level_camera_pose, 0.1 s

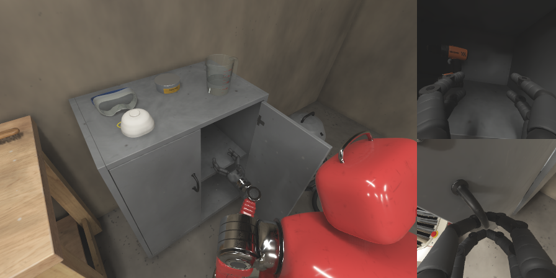R 469 850 569, -70 72 1, 9 7 99, 0, tips 18 -4 145, 18 5 145, -18 4 145, -18 -6 145. L 89 793 684, -56 -20 80, 83 -13 54, 82, tips 18 51 147, 18 -48 147, -18 -48 147, -18 48 147. Camera 915, 2 70 72, 100 -2 0
R617713392430572501509507599000t500500500i500500500m500500500r500500500 L522698421444480580583487554082t500500500i500500500m500500500r500500500

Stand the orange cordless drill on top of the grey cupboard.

Rt500520488i500472482m500473483r500528483 L517699428433477570574484565096t500506500i500492500m500492500r500508500
